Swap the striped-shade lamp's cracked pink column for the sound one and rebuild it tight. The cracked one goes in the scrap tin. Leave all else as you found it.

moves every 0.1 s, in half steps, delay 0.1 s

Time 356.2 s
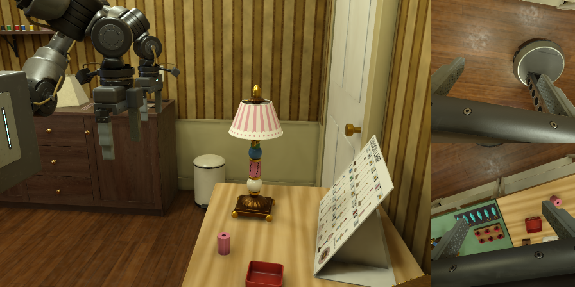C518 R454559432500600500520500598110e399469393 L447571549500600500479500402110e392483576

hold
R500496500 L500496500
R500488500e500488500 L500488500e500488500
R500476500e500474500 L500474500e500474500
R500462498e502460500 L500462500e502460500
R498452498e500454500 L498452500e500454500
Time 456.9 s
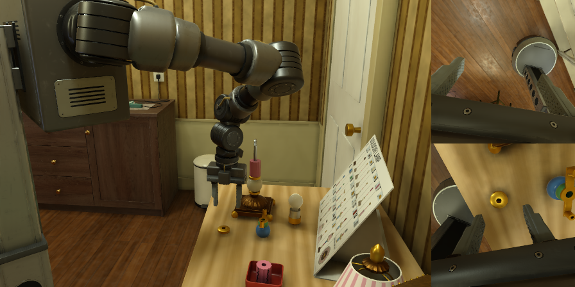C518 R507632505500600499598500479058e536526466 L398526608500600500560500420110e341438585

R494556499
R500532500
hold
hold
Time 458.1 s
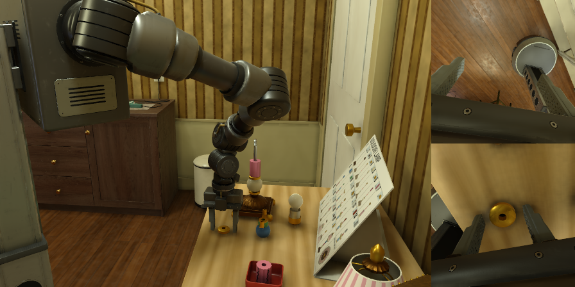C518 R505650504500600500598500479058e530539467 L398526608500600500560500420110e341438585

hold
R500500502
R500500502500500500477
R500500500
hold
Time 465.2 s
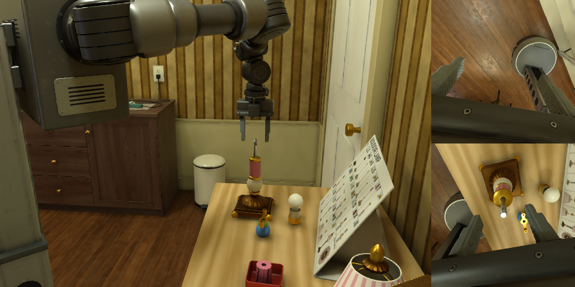C518 R530589536501600500598499479064e530495480 L398526608500600500560500420110e341437585

R499552427e541522445
R503566414e542532439
R505570412
R507576412500502502500
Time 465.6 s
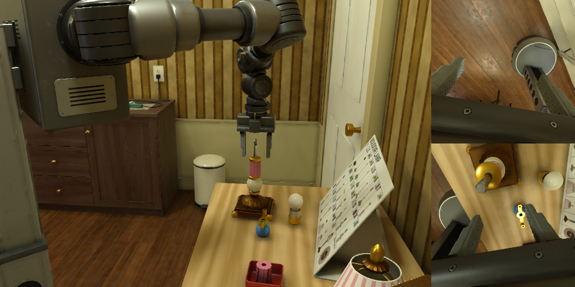C518 R530601520501600500598499479064e538501467 L398525608500600500560500420110e341437585

R511580415
R514584419
R515588427
R515588443
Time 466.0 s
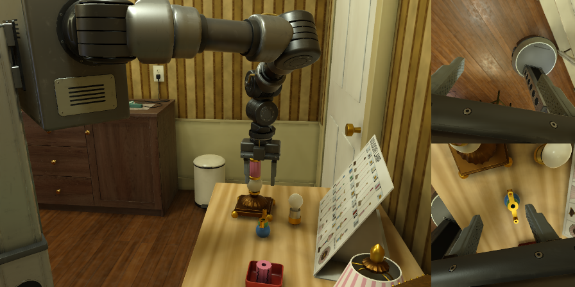C518 R533617504500600500597500478064e543511456 L398526608500600500560500420110e341438585

R511582459
R507564477
R503542490
R502520498
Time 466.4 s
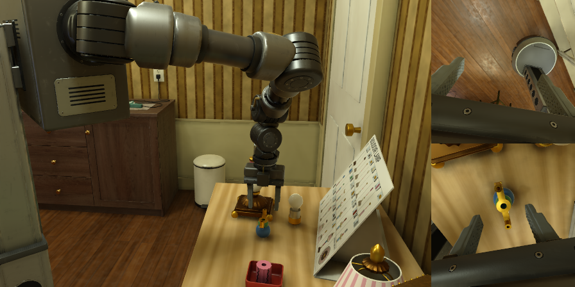C518 R534630498500600500597500478064e543521452 L398526608500600500560500420110e341437585

hold
hold
hold
R500510500
R500524500
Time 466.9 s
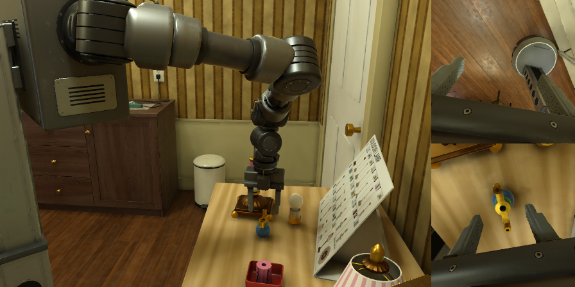C518 R534631498500600500597500478064e543522453 L398526608500600500560500420110e341437585

R500548500
R500564500
R498570500
R498560500e481554504
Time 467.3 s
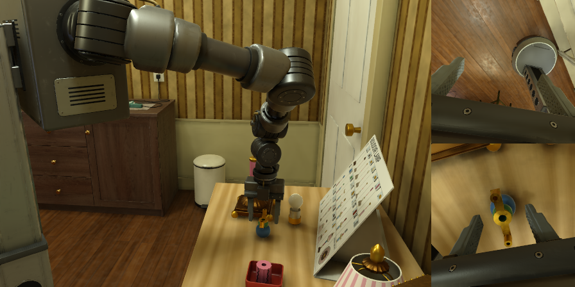C518 R534642498500600500597500478064e540530455 L398526608500600500560500420110e341437585

R500544500e486542498
R500526500
R500512500
hold
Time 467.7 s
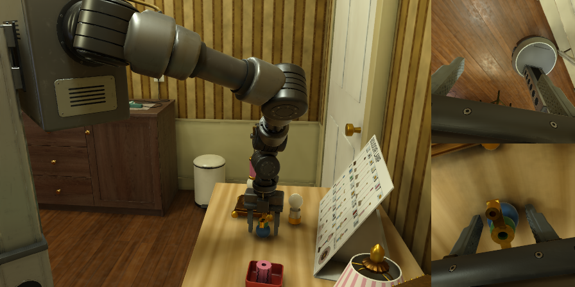C518 R534649498500600500598500478064e538536455 L398526608500600500560500420110e341438585

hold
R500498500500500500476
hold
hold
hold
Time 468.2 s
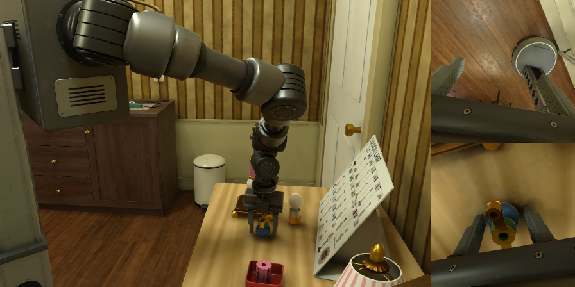C518 R534649498500600500598500478044e538536455 L398526608500600500560500420110e341438585

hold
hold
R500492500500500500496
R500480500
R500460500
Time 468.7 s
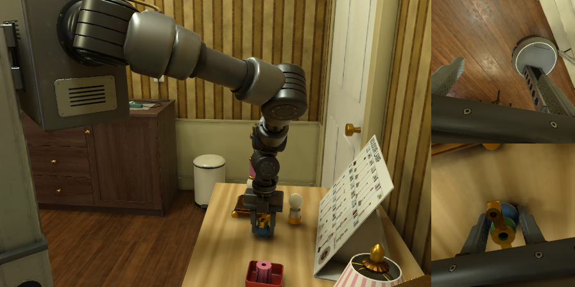C518 R534647499500600500597500478043e538535454 L398526608500600500560500420110e341438585

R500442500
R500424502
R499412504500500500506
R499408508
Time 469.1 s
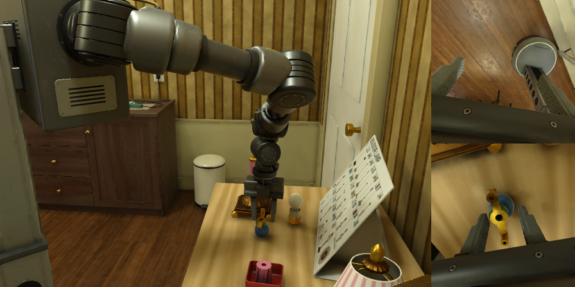C518 R534634499500600500598500478039e542525452 L398526608500600500560500420110e341438585

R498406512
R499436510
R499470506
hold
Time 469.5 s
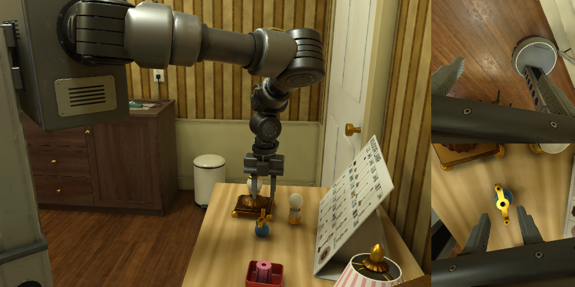C518 R534621501501600501598500478040e544517451 L398526608500600500560500420110e341438585

hold
R497512496500500500512 B500500500
R493526491
R493554489500502500500
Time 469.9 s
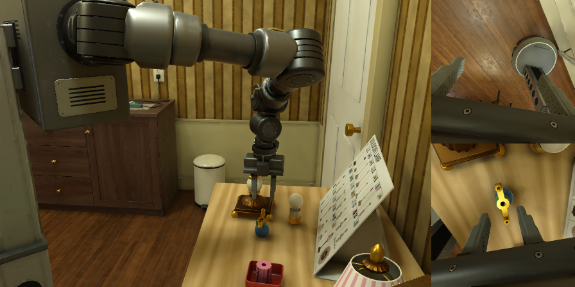C518 R533623500500600500598500478044e544518451 L398526608500600500560500420110e341438585

R495574491
R497584496
R498574500500500500500
R500554500
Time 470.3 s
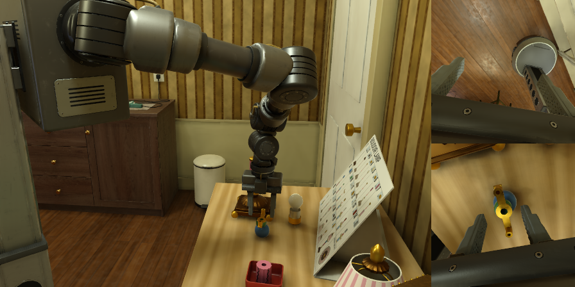C518 R533638499500600500597500477052e541529453 L398526608500600500560500420110e341438585

R500532498
R500512500
hold
R500500500
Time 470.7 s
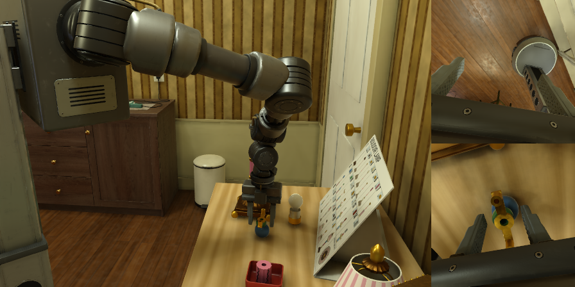C518 R533642499500600500597500477052e540532453 L398526608500600500560500420110e341438585

R500500500500500500475
hold
hold
hold
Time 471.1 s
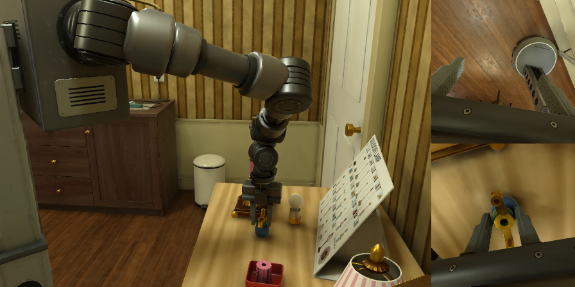C518 R533642499500600500597500477029e540532453 L398526608500600500560500420110e341438585

R500500500500500500496
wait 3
R502498500
hold
R504498499
R502500498
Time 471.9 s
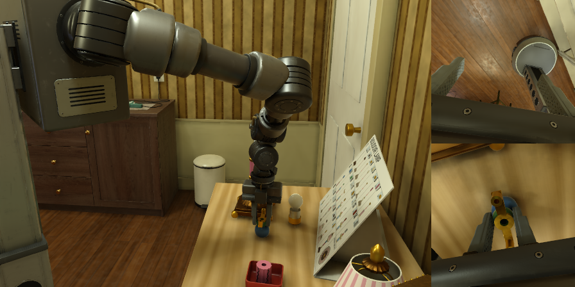C518 R533642499500600500597500477029e540532453 L398526608500600500560500420110e341438585

hold
R500502500500500500533
hold
hold
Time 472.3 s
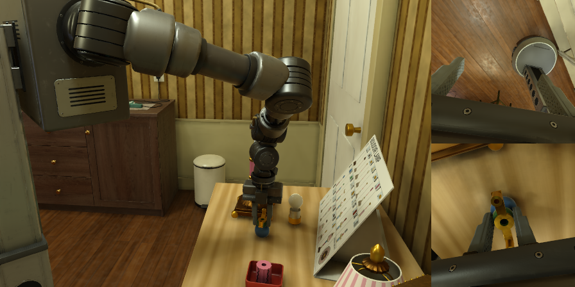C518 R533642499500600500597500477030e540532453 L398526608500600500560500420110e341438585

hold
hold
hold
hold
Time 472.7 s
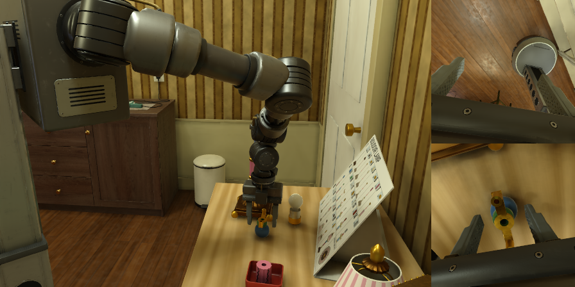C518 R533642499500600500597500477062e540532453 L398526608500600500560500420110e341438585

hold
R500506500
R502516500
R502526498
R502532498
R500528498
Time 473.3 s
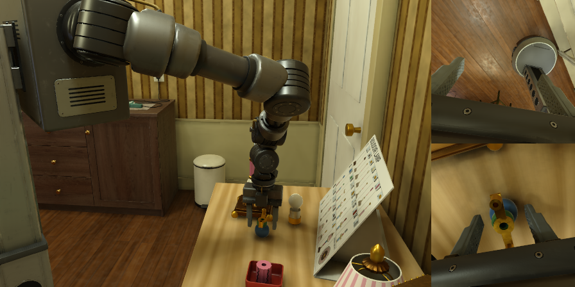C518 R534645499500600500597500477062e539534454 L398526608500600500560500420110e341438585

R500518498
R500508500
hold
hold
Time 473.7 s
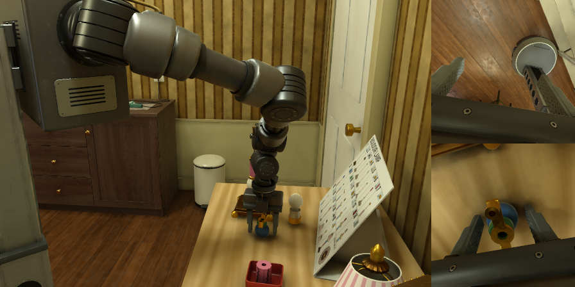C518 R534649499500600500597500477062e537536454 L398526608500600500560500420110e341438585

R500500500500500500478
hold
hold
hold
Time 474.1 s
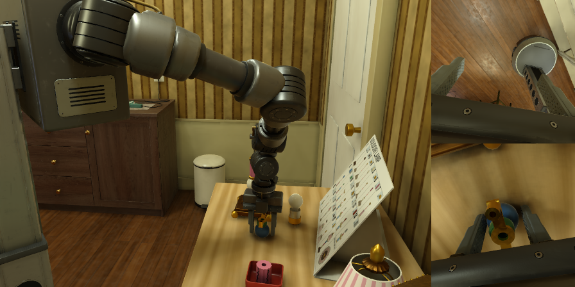C518 R534649499500600500597500477043e537537454 L398526608500600500560500420110e341438585

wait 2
R500490500500500500496
R500480500
R500460500
R500444500
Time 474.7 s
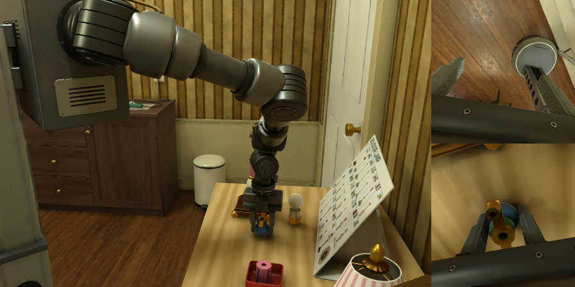C518 R534647499500600500597500477043e539534454 L398526608500600500560500420110e341438585

R502426502
R499416506
R499408510e518434498
R498408514e516430500
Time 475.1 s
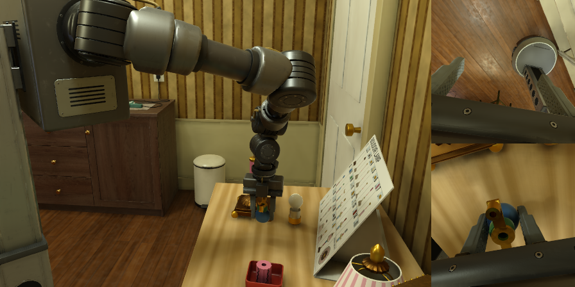C518 R534634499500600500597500477043e542527452 L398526608500600500560500420110e341438585

R498406518
R497406522
R498406528
R498410532500498500500
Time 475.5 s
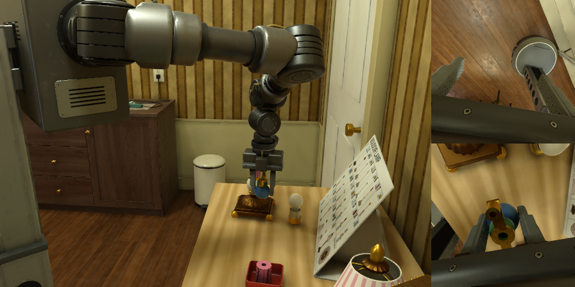C518 R533616502500600500597500477043e544514452 L398526608500600500560500420110e341438585

R497412538
R496416544
R495418552
R495422558
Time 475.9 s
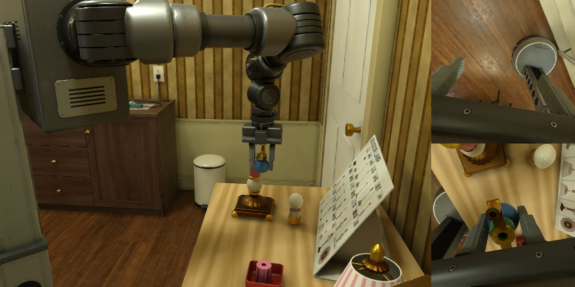C518 R533597510500600500597500478043e543500458 L398526608500600500560500420110e341438585

R496428564e469436557
R493436568e464438558
R495448570e460452561
R493462568
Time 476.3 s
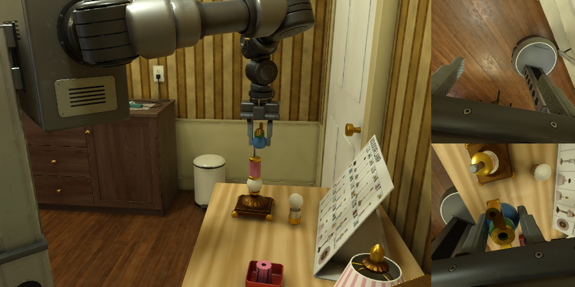C518 R532583523500600500597500478043e537490469 L398526608500600500560500420110e341438585

R496478560500498500500
R497490552
R499504538
R498512528
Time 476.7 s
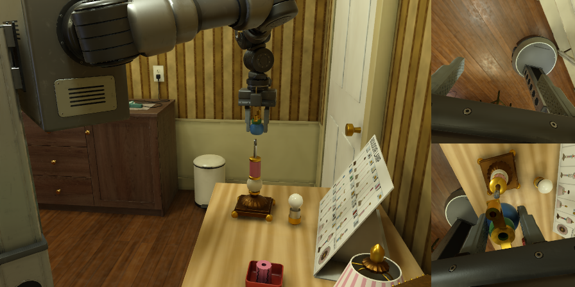C518 R531579534500600500598500479043e531488476 L398526608500600500560500420110e341438585

R498516516
R499514508
hold
hold
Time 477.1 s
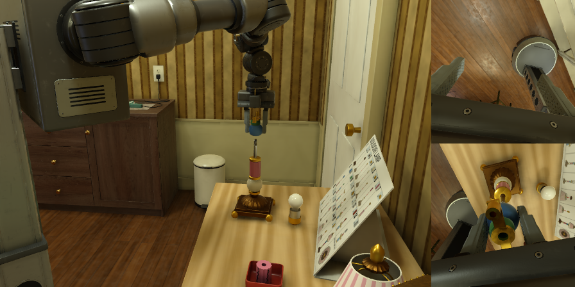C518 R531582538500600500598500479043e529491480 L398526608500600500560500420110e341438585

R500500498
hold
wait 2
R500508500
R500516500
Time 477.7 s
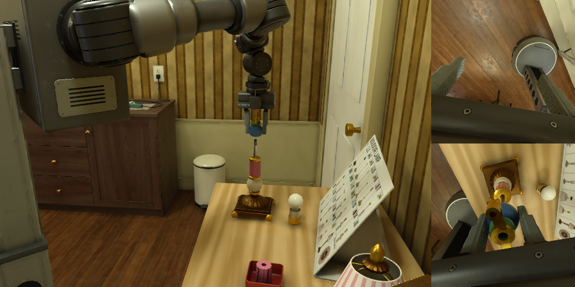C518 R531582538500600500598500479043e529491480 L398526608500600500560500420110e341438585

R498518498
R500514500
R500512500
R500512500
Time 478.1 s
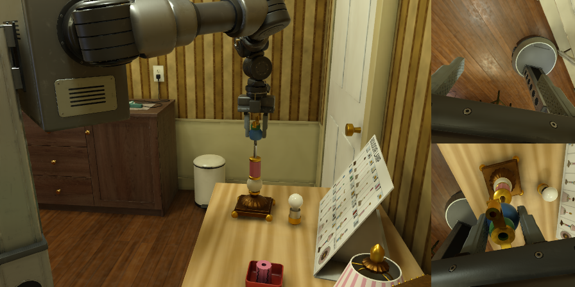C518 R531586538500600500598500479043e529493480 L398526608500600500560500420110e341438585

hold
hold
hold
R500510500
R500520498
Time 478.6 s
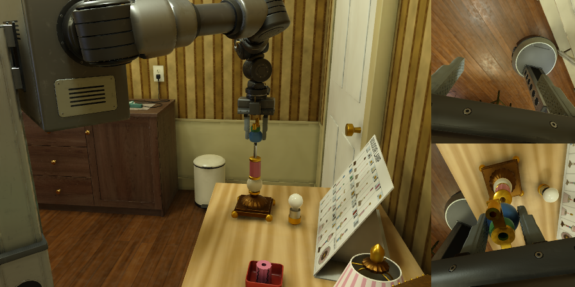C518 R531587538500600500598500479043e529494481 L398526608500600500560500420110e341438585

R500528498
R502526500
R500524500
R500520500
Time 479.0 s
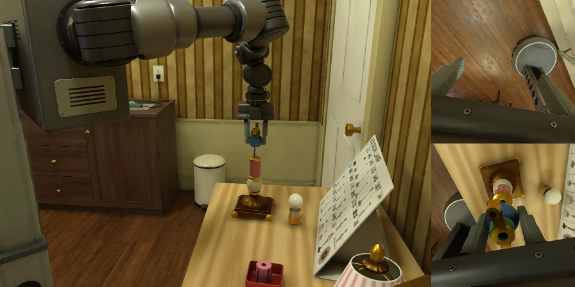C518 R531592538500600500598500479043e529498481 L398526608500600500560500420110e341438585

R500518500
R500518500
R500518500
R500516500
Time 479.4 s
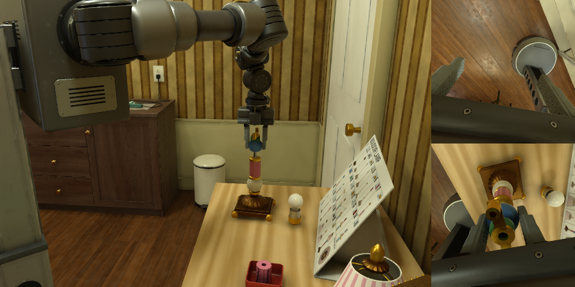C518 R531596538500600500598500479043e528501482 L398526608500600500560500420110e341438585

R500516500
R500516500
R500516500
R500514500
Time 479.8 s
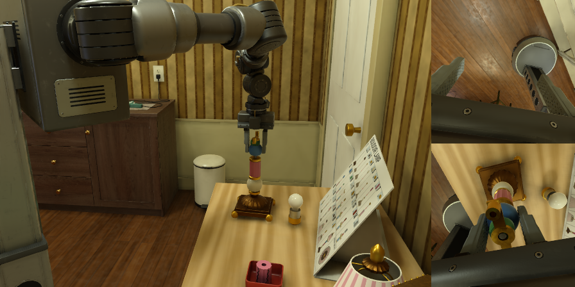C518 R531599538500600500598500479043e528503483 L398526608500600500560500420110e341438585

R498508500
hold
R500500498
hold
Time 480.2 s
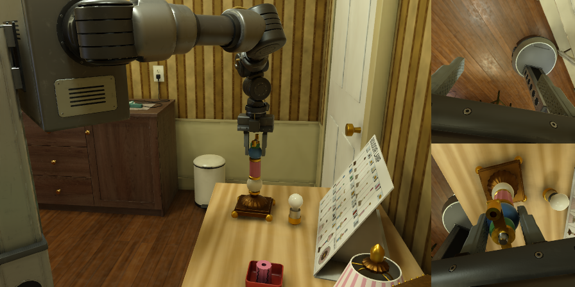C518 R531601538500600500598500479043e528504483 L398526608500600500560500420110e341438585

hold
R500500500
hold
R500502500500500500517
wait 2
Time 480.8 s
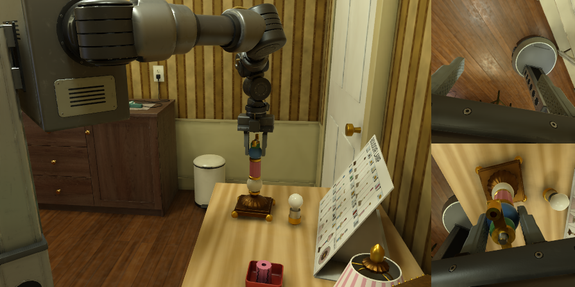C518 R531601538500600500598500479043e528504483 L398526608500600500560500420110e341438585

hold
hold
hold
R500492500
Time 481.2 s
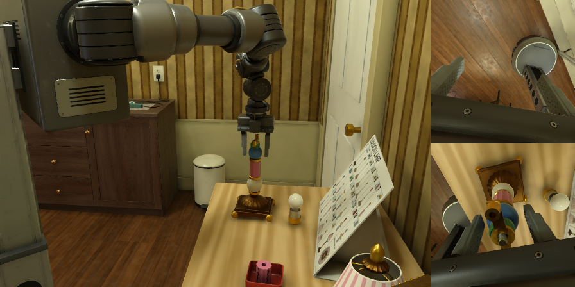C518 R531601538500600500598500479060e528504483 L398526608500600500560500420110e341438585

R500480500
R500458500
R500434500
R502420496500500500505
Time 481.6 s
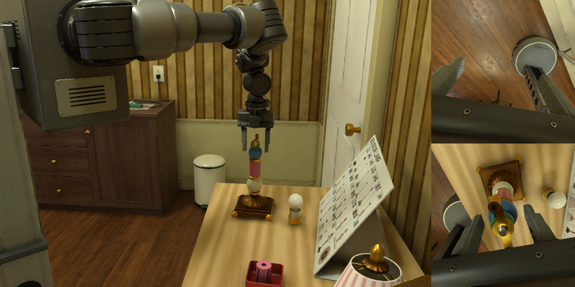C518 R531594538500600500598500479060e529499482 L398526608500600500560500420110e341438585

R507420493
R518434484
R538452473
R560476457
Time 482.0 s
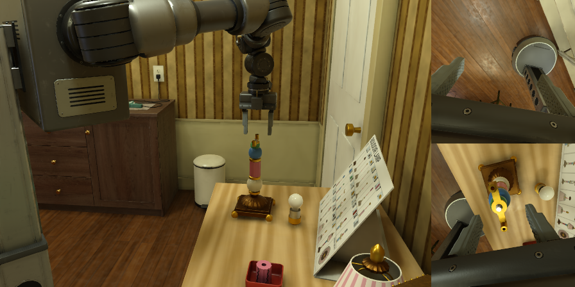C518 R535580535500600500598500479065e531490477 L397526608500600500560500420110e341438585

R575504445
R582532438
R582556440
R573576447
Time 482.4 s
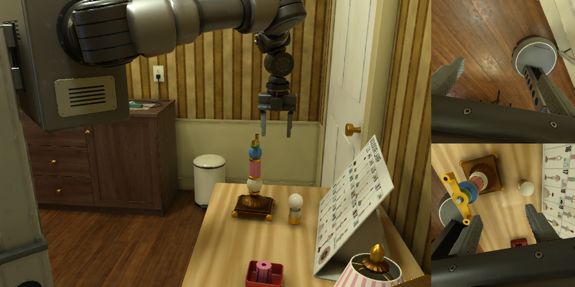C518 R547583525500600500598500479065e536490470 L398526608500600500560500420110e341438585

R562590457
R547602466
R533608476
R522608485
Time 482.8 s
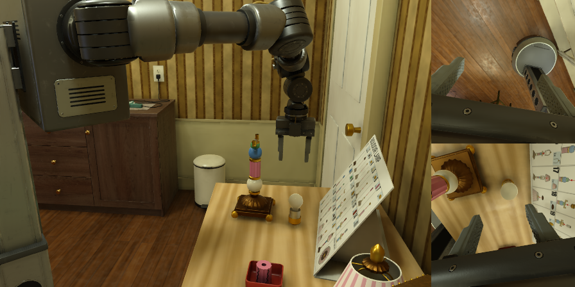C518 R559601517500600500598500479065e539501466 L398526608500600500560500420110e341438585

R513602492
R504584497
R500558498
R500532500
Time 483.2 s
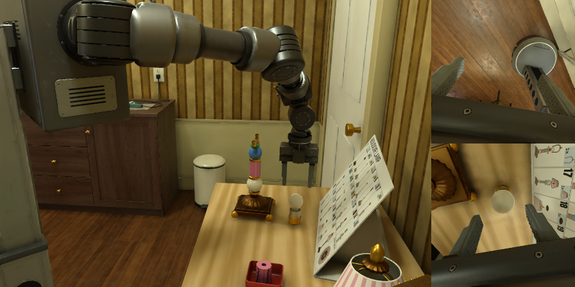C518 R561621516500600500598500479065e536518469 L398526608500600500560500420110e341438585

hold
R500504500
hold
hold
hold
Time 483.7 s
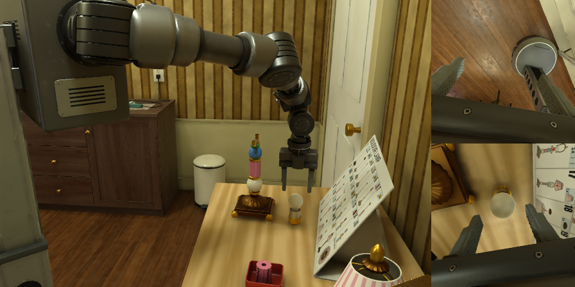C518 R561622515500600500598500479065e535519469 L398526608500600500560500420110e341438585

R500512500
R500528500
R498550500
R498560500
R500552500
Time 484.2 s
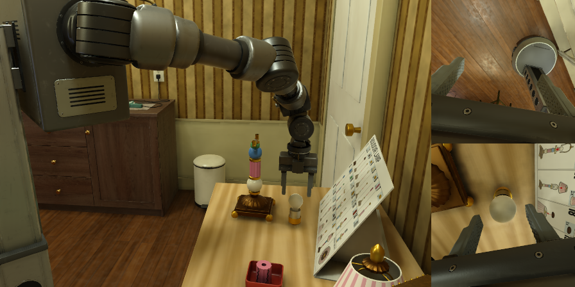C518 R561629516500600500598500479065e532526472 L398526608500600500560500420110e341438585

R500534502
hold
hold
R500500498
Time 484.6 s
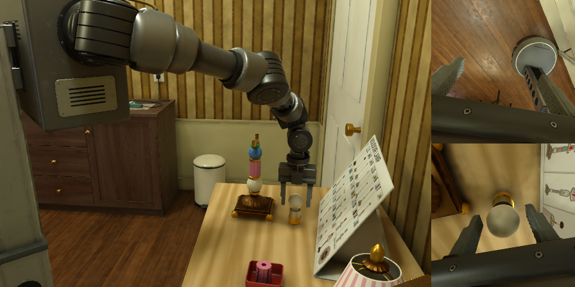C518 R561635516500600500598500479065e529530474 L398526608500600500560500420110e341438585

R500500498500500500477
hold
hold
hold
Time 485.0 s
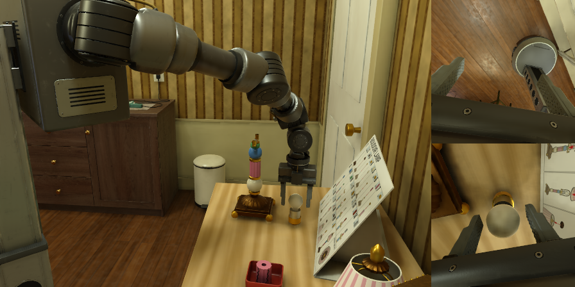C518 R561635516500600500598500479056e529530474 L398526608500600500560500420110e341438585

R500500500
R500500500500500500496
hold
hold
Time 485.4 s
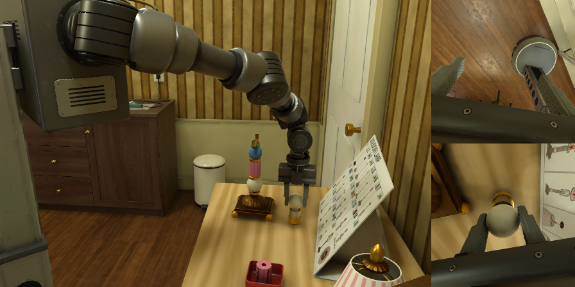C518 R561635516500600500598500479043e529530474 L398526608500600500560500420110e341438585

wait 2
R500488500
R500472500500498500500
R500444500500484500500
R498420502500468500500
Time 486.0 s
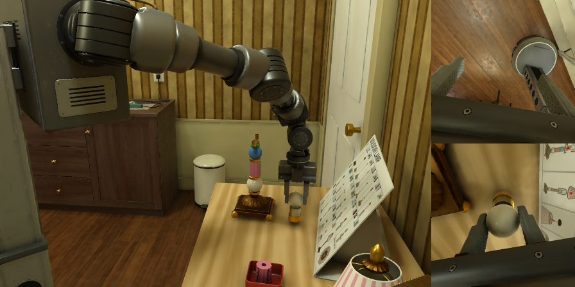C518 R561630516500600500598500482043e532526472 L398526608500600500560500420110e341438585

R496398501500450500500
R493386505500440502500
R489382507500434502500e522406483
R485382510500434502500e512418481
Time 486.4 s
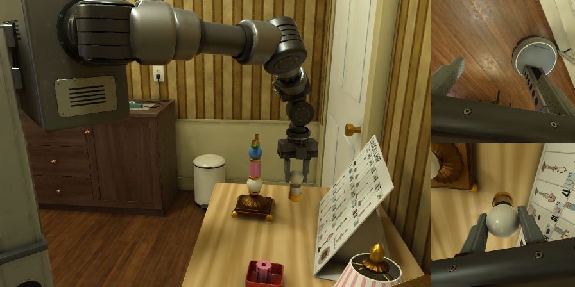C518 R560609517500600500598500519043e538507468 L398526608500600500560500420110e341438585

R478384515500434500500
R473384521500434500500
R465390524498434500500
R458392529498434502500
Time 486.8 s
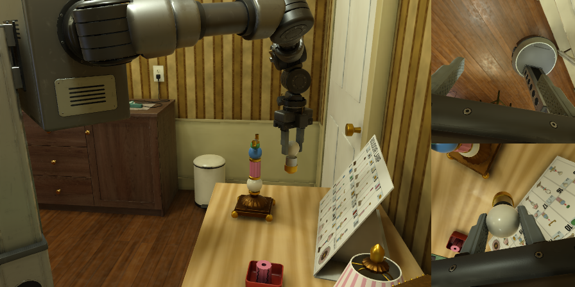C518 R555587520500600500580500560043e538490467 L398526608500600500560500420110e341438585

R451398536500434502500
R442406543500434502500
R431420548500434500500
R425436551500438500500
